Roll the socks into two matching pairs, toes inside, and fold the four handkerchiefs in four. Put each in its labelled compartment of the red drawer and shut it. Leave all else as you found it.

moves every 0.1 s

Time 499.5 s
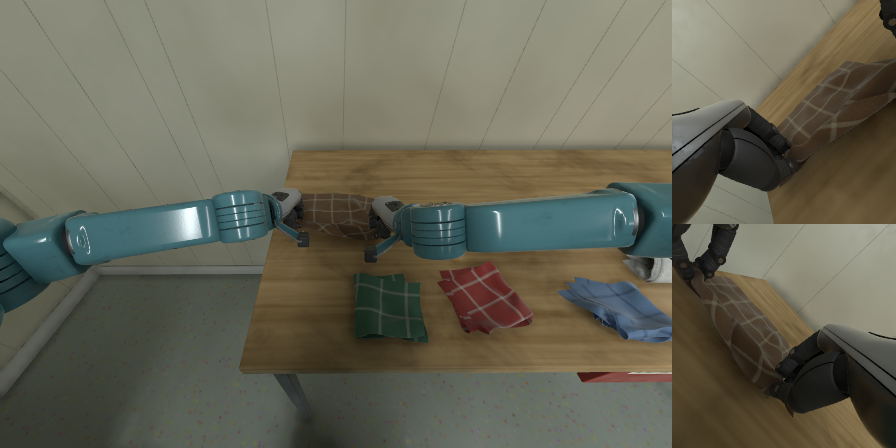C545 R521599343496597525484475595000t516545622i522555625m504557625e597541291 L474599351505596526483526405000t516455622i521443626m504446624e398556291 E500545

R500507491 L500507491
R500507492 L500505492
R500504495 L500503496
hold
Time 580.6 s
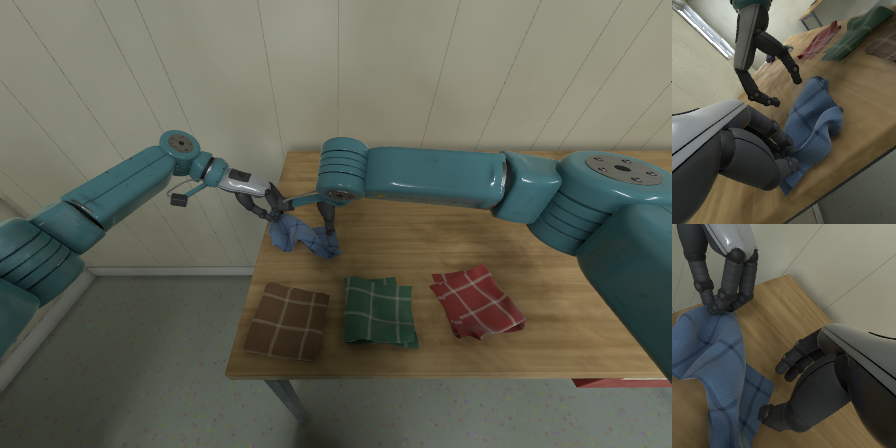C545 R493594347500600501490499599041t515518624i521574625m505575625e567543302 L458599358526597500404526497000t517455622i524442625m505442625e403559293 E500545

R498518499500499500500
R499516499i500501500
R500514500
R500510500
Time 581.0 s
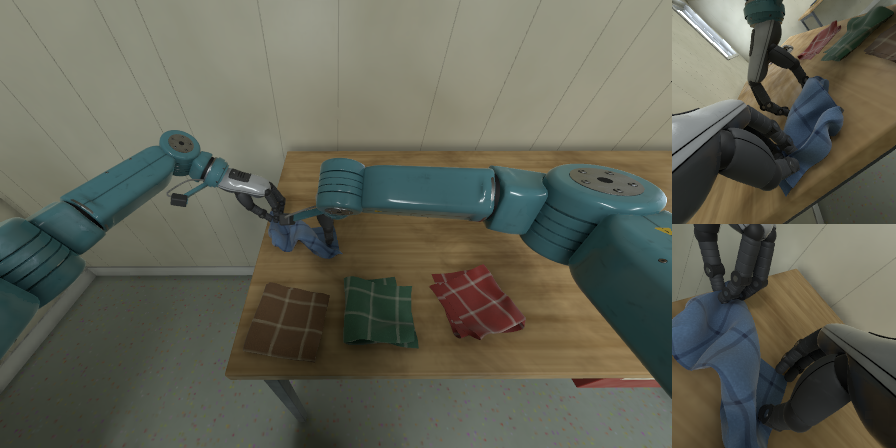C545 R493601347500600501489499599042t515518624i521575625m505575625e566546301 L458599358526597500404526497000t517455622i524442625m505442625e403559293 E500545

R500505500
R500503500
R500504500
R500504500
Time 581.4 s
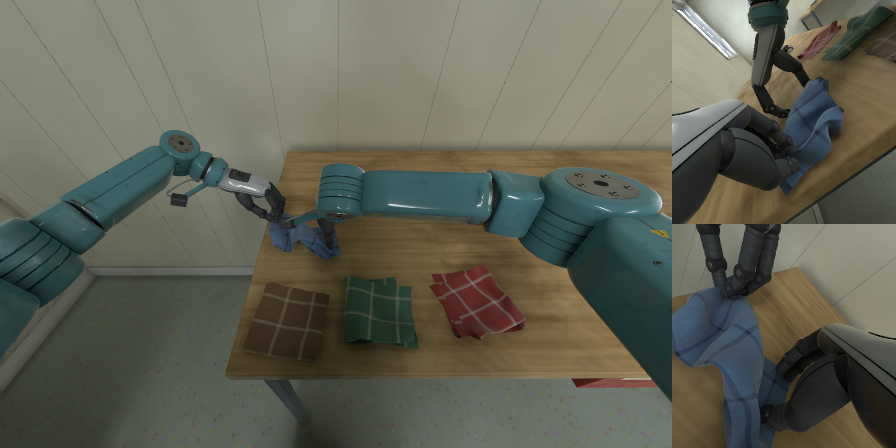C545 R493602347500600501489499599042t515518624i521575625m505575625e566547301 L458599358526596501404526497000t517455622i524442625m505442625e403559293 E500545

R500504500
hold
Rt500502500i500498500m500498500
Rt501508499i500495499m500497499
R501502499t502517497i499489498m500494499
